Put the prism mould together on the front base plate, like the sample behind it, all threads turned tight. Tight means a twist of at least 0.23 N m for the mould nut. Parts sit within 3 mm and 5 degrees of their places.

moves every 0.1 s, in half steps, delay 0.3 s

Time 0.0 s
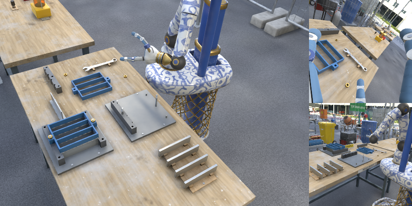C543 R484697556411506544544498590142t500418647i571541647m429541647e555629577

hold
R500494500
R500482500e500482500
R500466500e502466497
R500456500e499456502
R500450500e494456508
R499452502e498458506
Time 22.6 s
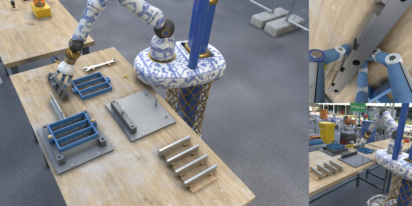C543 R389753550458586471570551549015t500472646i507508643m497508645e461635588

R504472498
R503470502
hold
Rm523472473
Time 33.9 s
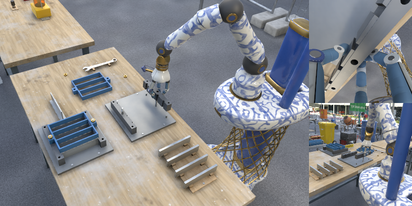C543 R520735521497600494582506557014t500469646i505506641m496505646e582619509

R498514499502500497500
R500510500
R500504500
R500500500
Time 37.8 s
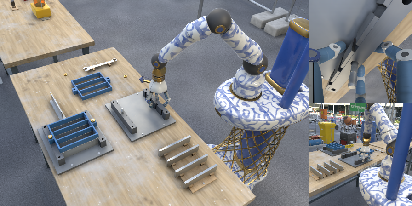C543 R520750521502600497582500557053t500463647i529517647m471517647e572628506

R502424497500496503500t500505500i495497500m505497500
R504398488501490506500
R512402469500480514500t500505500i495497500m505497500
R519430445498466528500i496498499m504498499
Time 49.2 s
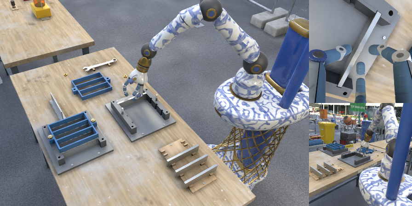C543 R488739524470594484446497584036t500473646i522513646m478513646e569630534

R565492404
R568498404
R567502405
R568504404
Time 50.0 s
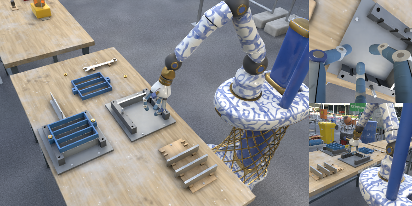C543 R515731485470594483446498584037t500473646i523513646m477513647e588615514

R565516404
R564518406
R564518410
R560518415498500499500
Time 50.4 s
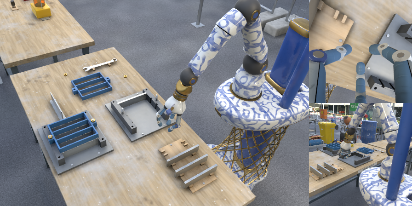C543 R529734464470594482446499584037t500473646i523513646m477513647e595614502

R546514435
R531510456
R515504479
R505500493500500500500
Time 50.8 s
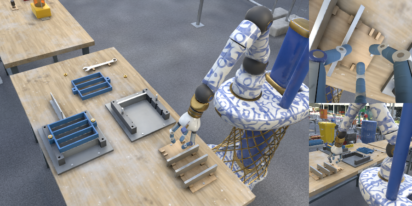C543 R542738445470594482446500584037t500473646i523513646m477513647e602616488

hold
hold
R497518498
R495536497500502500500
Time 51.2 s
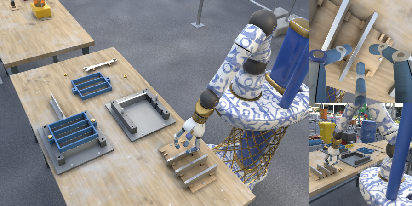C543 R545738440470594482447500585037t500473646i523513646m477513647e605617483

R497540498
R500534500
R502520501
hold
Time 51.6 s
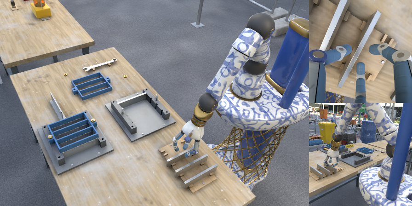C543 R545744440470594482447500585037t500473646i523513646m477513647e603619481

hold
Rt500503500i499499500m503498500
Rt500508500i494496500m507495500
Rt500512500i491494500m511493500
Rt500512500i490494500m511494500
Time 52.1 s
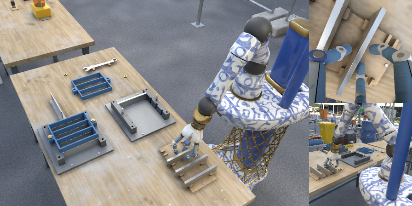C543 R545747440470594482447500585037t500473646i523513646m477513647e601622479

Rt500505500i491495500m505497499
Rt500499500i496498500m502499499
Rt500503499i499499500m503498499
Rt500512495i491494494m512492494
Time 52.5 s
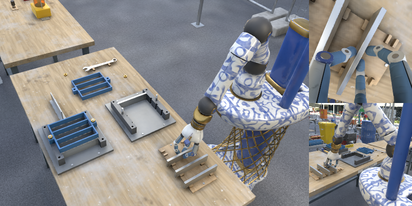C543 R545747440470594482447500585017t500484647i515509646m486508647e601622479

Rt500520490i481488486m522487486
Rt500522487i477486482m524485482
Rt500521488i484488488m516486487
Rt500519490i487489490m513487489
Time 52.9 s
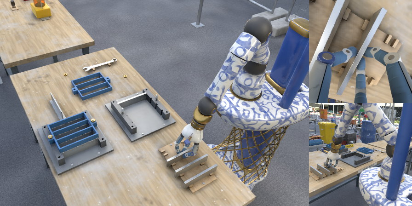C543 R545747440470594482447500585011t500485647i511507646m490507646e601622479

Rt500518490m512487489
Ri488489491m512487490
Ri489489491m511487490
R499494502t500518491i489489492
R497474505i490488492
R491452513e510474534
R474446540t500518490i491489492m510487491
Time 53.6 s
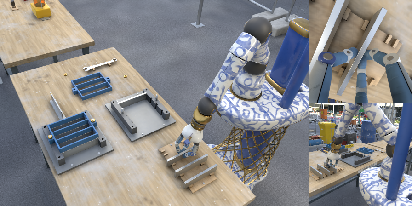C543 R545747440470594482447500585005t500486647i507506644m495506644e601622479

R454450565i492490493m508487492
R445454578t500517491i493490494m507487493
R443458584
R443464584i494490495
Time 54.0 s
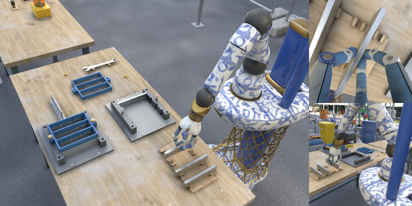C543 R541739446470594482447500585005t500485647i507505644m495505644e602617486

R442470582498500499500i495490495m506488493
R441472583
R440472585m505488494
R440474585i496491496
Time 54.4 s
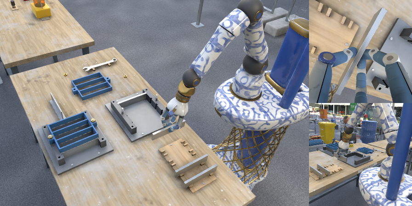C543 R528731464471594482447500585005t500485647i507505644m495505645e597613500

R439476587
R440480585
R440482585i497491496m504488495
R440484588
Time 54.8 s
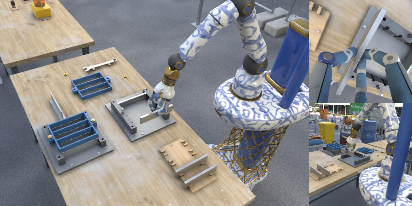C543 R514725484471594482447500585005t500485647i507505644m495505645e592613512

R442492586
R448516573
R461542556i498491497m503488495
R479550529
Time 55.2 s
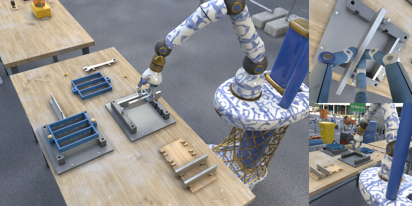C543 R501723503471594482447500585005t500485647i507505644m495505645e586615520

R494540508499500502500
R503520500
hold
R503498500m502488496
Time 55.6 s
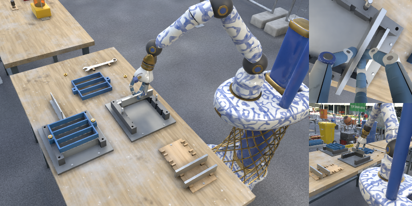C543 R494732513472594482447500585005t500485647i508505644m494505645e577622526

hold
hold
hold
R499496502496498499500
R495498504493496500500
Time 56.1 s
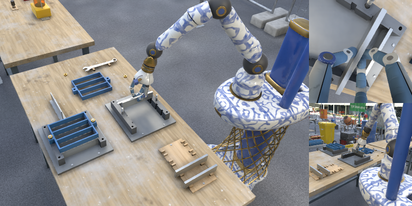C543 R494734513471594482447500585005t500485647i507505644m494505645e575623526

R498502503
R502504501497500500500
R503502500499500502500
R500502503499500502500
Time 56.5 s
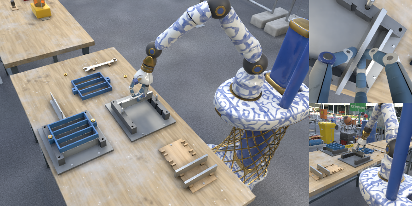C543 R494734513472594479446503584005t500485647i507505644m494505645e574624528

R500500503498500503500
R502500501
R504500501
R506500502
